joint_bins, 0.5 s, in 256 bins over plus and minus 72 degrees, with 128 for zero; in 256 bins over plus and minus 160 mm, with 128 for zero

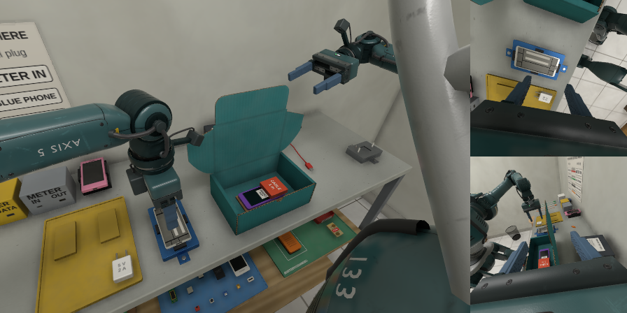R joints 105 45 -102 57 -9 88 -84, 548 -203 288, -12 95 -30, 99 12 0, 84. L joints 118 48 -111 116 -74 82 -17, 403 187 125, 1 0 -100, -99 -17 -1, 67. Torso joints 294. Base. Camera 79 184 499, 72 -31 -62, -37 -93 4

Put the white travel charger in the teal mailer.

128 128 128 128 128 128 128 195 131 143 122 133 124 128 176 138 128 128 128 128
